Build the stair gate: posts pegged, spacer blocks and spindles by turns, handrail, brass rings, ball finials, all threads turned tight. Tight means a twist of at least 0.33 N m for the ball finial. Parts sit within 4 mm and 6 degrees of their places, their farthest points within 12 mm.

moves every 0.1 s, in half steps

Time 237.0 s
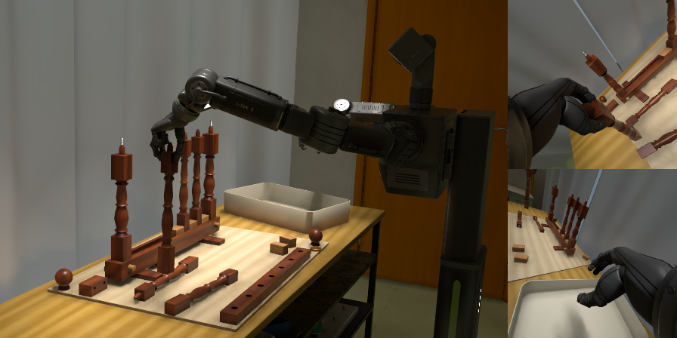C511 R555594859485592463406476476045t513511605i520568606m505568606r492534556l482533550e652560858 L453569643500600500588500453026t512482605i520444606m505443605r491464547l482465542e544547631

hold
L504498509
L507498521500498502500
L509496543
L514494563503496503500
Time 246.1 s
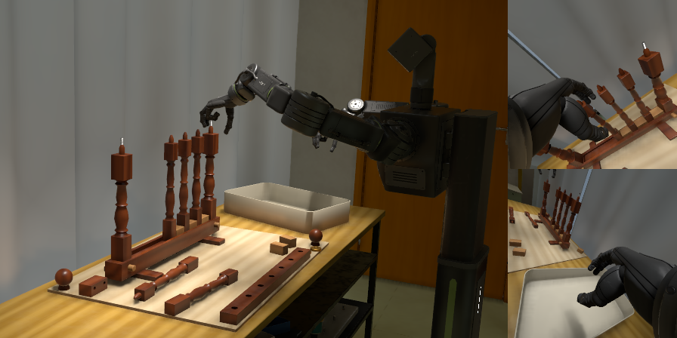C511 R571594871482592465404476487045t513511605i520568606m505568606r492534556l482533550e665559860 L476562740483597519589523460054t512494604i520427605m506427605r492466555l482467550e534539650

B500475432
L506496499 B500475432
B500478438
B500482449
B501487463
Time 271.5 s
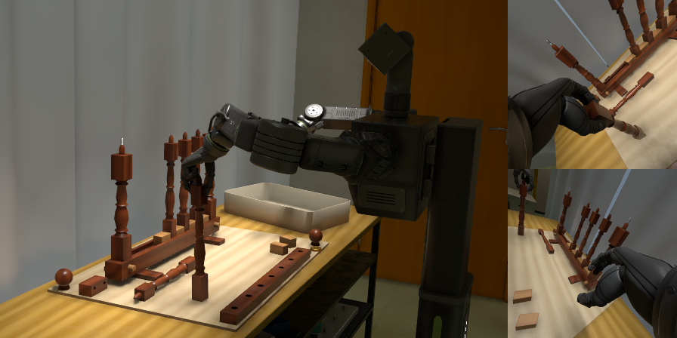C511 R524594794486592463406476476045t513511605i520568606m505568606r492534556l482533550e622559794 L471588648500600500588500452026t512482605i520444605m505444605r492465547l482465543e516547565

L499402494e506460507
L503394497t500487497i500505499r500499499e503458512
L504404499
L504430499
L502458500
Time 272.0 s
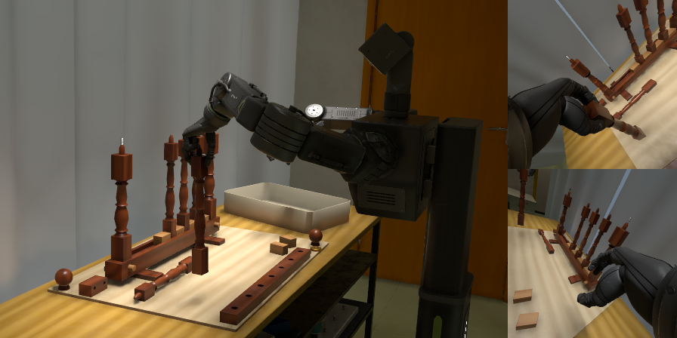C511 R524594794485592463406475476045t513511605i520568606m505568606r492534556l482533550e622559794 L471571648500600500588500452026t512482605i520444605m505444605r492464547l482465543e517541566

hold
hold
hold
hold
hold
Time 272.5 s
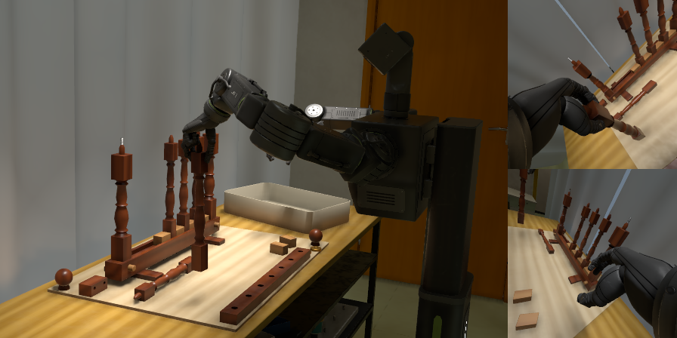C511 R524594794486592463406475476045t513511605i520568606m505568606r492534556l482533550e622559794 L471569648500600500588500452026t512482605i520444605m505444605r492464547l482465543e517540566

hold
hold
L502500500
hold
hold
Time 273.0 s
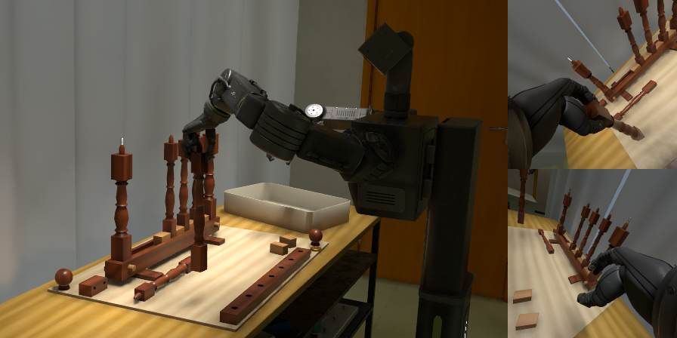C511 R524594794486592463406475476045t513511605i520568606m505568606r492534556l482533550e622559794 L471569648500600500588500452026t512482605i520444605m505444605r492464547l482465543e517540566

L500498508
L496498519
L491496541503498503500
L487496562505496505500
L480494588508494507500
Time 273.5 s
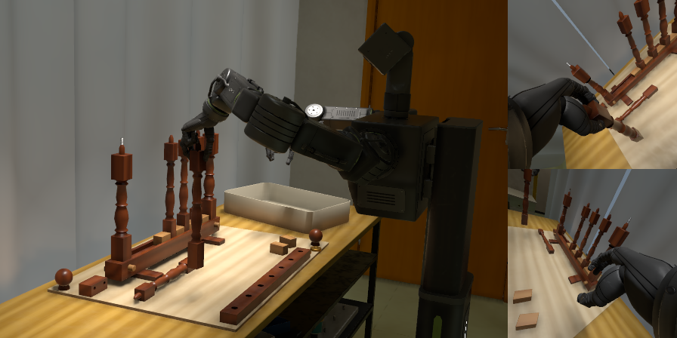C511 R524594794486592463406476476045t513511605i520568606m505568606r492534556l482533550e622559794 L469569655499600501588502453026t512482605i520444605m505444605r492464547l482465543e514537570

L474494608508494508500e451450586
L470494625510494510500e449446603
L466494636511494512500e450450617
L466494643511494514500e452458625
L464494643511494514500e457470630
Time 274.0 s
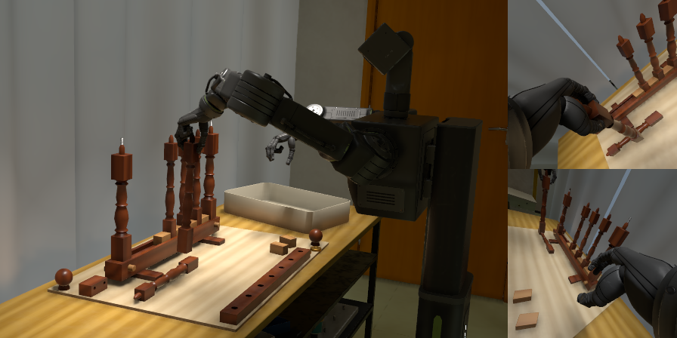C511 R524594794486592463406476476045t513511605i520568606m505568606r492534556l482533550e622559794 L462568681492599507590510457026t512482605i520444605m505444605r492464547l482465543e504527590

L456494637511494512500e463480629
L447496624510494510500
L440500607510494508500
L435502588508496507500
L436504563
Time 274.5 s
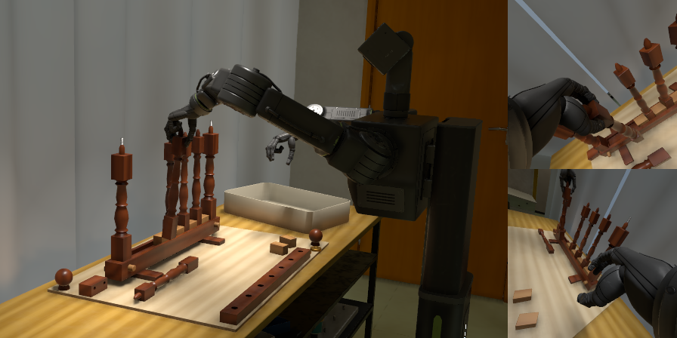C511 R524594794486592463406475476045t513511605i520568606m505568606r492534556l482533550e622559794 L451568704487598512591517461026t512482605i520444605m505444605r492464547l482465543e498526614

L442504543503498505500
L456502524i499506499m500507497
L470502513
L482500504
hold
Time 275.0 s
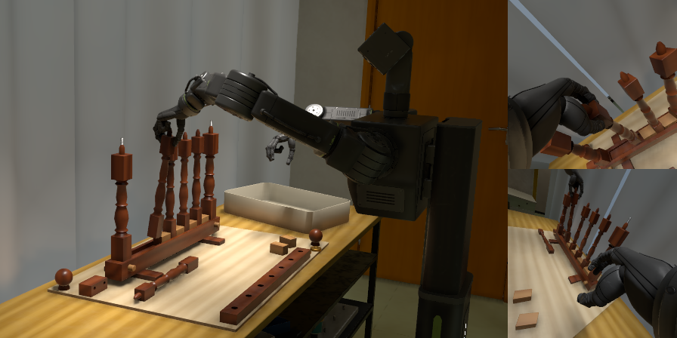C511 R524594794485592463406475476045t513511605i520568606m505568606r492534556l482533550e622559794 L444569709485598512591518462026t512482605i520444606m505444605r492464547l482465543e496529622

hold
hold
hold
hold
hold
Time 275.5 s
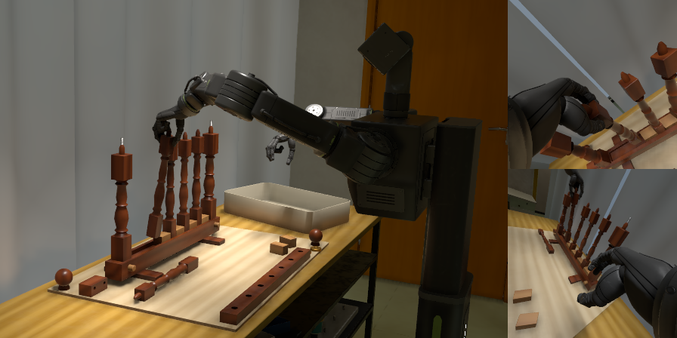C511 R524594794486592463406475476045t513511605i520568606m505568606r492534556l482533550e622559794 L443569710485598512591519462026t512482605i520444606m505444605r492464547l482465543e496529622

L503496495
hold
hold
hold
L501506494504500501500e500500498
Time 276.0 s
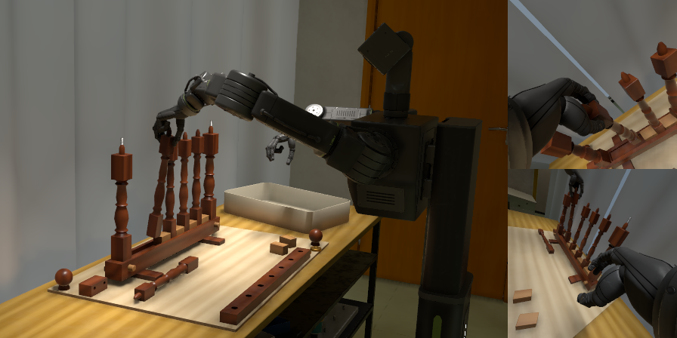C511 R524594794486592463406475476045t513511605i520568606m505568606r492534556l482533550e622559794 L443569709485598512591519462026t512482605i520444606m505444605r492464547l482465543e496529622

L501514494506500501500t502487497
L501524494
L501528496504500501500
L502526500
L504520501
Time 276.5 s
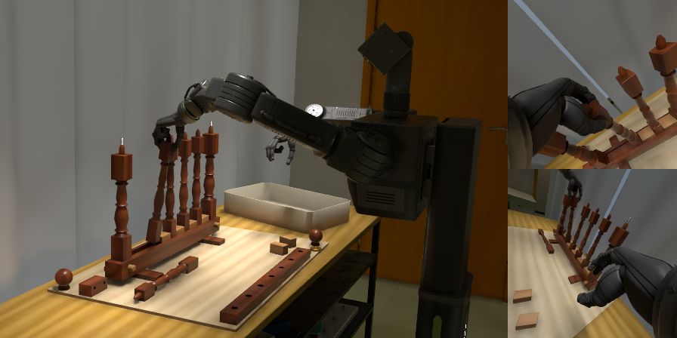C511 R524594794486592463406475476045t513511605i520568606m505568606r492534556l482533550e622559794 L443574709484598515590521463026t513482604i520444606m505444605r492464547l482465543e495530621

L508512500
L512504497
L516500497
L514498497500500498500
L491500506496500493500
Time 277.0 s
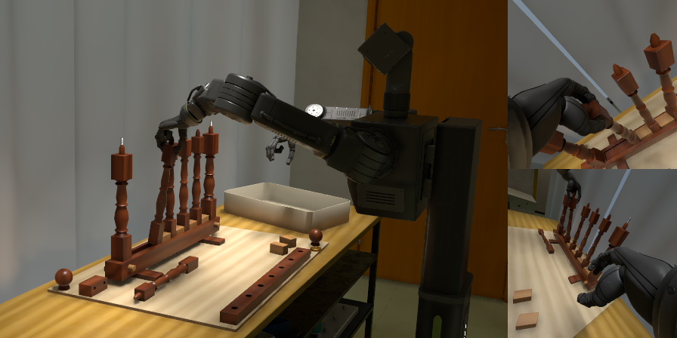C511 R524594794485592463406475476045t513511605i520568606m505568606r492534556l482533550e622559794 L445575710485598515591520463026t513482604i520444606m505444605r492464547l482465543e495531621

L465502516493500485500
L446506524491500479500t500487497
L444508525491500479500
L457510518494500483500
L473510508
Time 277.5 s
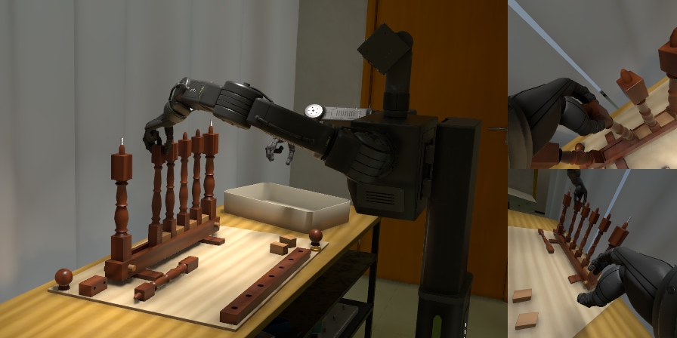C511 R524594794486592463406476476045t513511605i520568606m505568606r492534556l482533550e622559794 L436577714497600510592506462026t513482604i520444606m505444605r492464547l482465543e494535632

L488506501499500494500
L495502497
L499500496500500500500
hold
hold
hold
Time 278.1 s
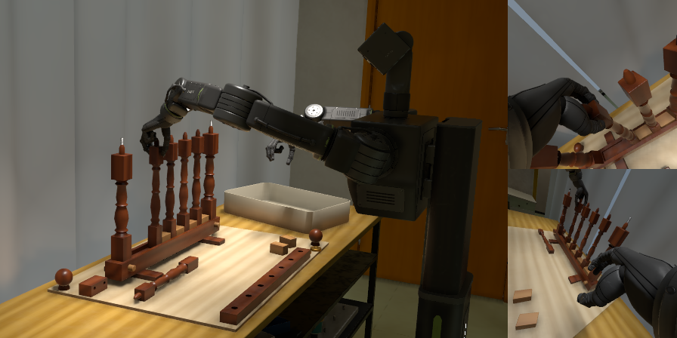C511 R524594794485592463406475476045t513511605i520568606m505568606r492534556l482533550e622559794 L435578714499600509592505462026t513482604i520444606m505444605r492464547l482465543e494537634

R505524487509494502500t500495500i500505500m500505500 Lt500494499i500503499m500503499
R511552475517490504500 L502498498t501500500i500501500m500501500
R516588462528484508500 L502496498t500501500i500499500m500499500
R520608453535478511500 L502492498t500501500i500498500m500498500e504494507
R523616446539476512500 L505474497503500505500t500501500i500497500m500497500e505484497
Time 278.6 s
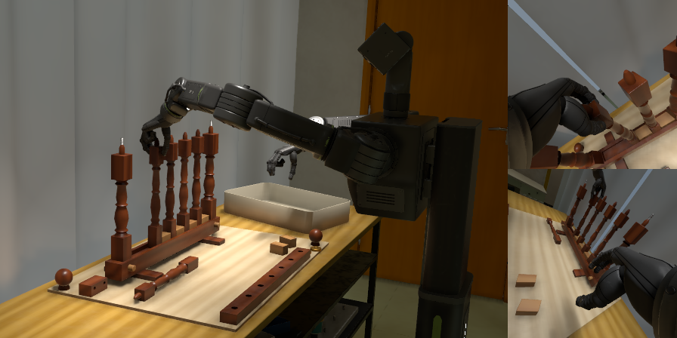C511 R526608789484596476410476464054t513506605i520572606m505573606r492534556l482533550e624561793 L435577714499600509592505462029t513484605i520442606m505442605r492464547l482465543e494537634

R525614443541474511500 L507450494507500513500t500502500i500497500m500497500e507472486
R526602441542474513500 L511422494509500523500t500507500i500490500m500491500r500501503l500501503e511462475
R526588441542474513500 L518408490512500526500t500511500i500486500m500487500e516454468
R526572441541474511500 L546426478509500523500t500508500r500502506l501502505
R525558443541474511500 L578454463r500501503l500500503
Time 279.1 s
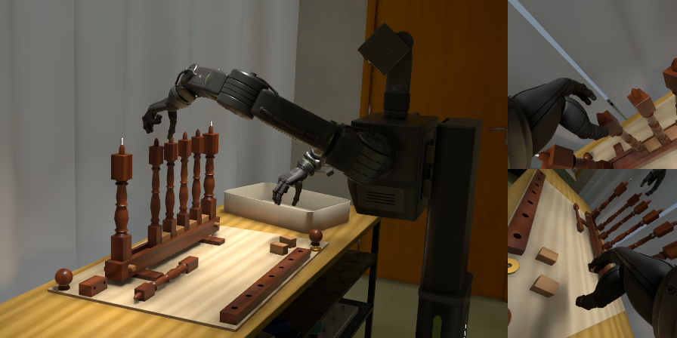C511 R531628779479598501420483443054t513506605i520572606m505573606r492534556l482533550e627563793 L438564713485598515591520463053t513494605i520428606m505429605r492466551l482467547e496529629

R525546443541474511500 L603482447504502507500i500499500l500500503
R523540446541474511500 L612496431505506503500r500500502l500500501e519472398
R520550453535478511500 L594514408506514501500l500500501
R516564462526484509500 L568528389505522497500l500500501
R511572475517490504500 L536544373507528494500r500500502
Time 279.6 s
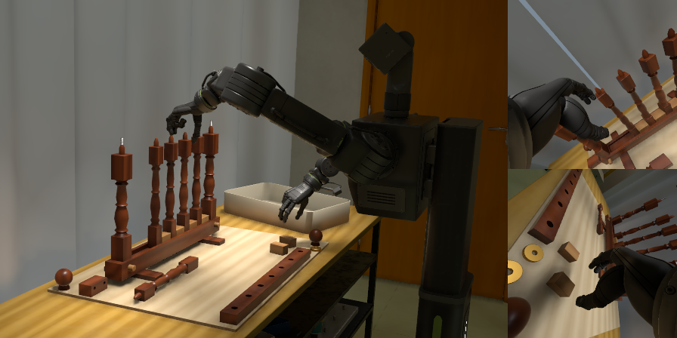C511 R535638771471593521430494429054t513506605i520573606m505573606r492534556l482533550e627565793 L456564697483597520587524457054t513494605i520428606m505428605r492466554l481466549e500525607

R505566485509494502500 L512552366508532492500l501501501
R503546493 L501556363508534490500l501501501e536576355
L496556362508536490500e546580365
L497556364508536492500e553582378
L495556364510536492500e557582393
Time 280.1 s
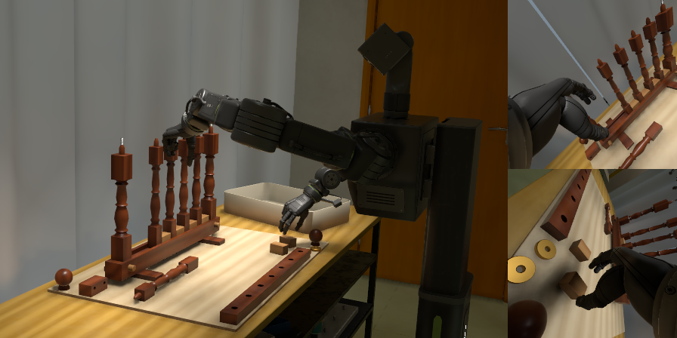C511 R535646770470593522432495427054t513506605i520573606m505573606r492534556l482533550e624566793 L456575671495596528576522439054t513494605i520428606m505428605r492466555l482467550e506539578

L493556364510536492500
L493556364508536492500
L493554366509536494500
L494554368509536494500
L495548376509534494500
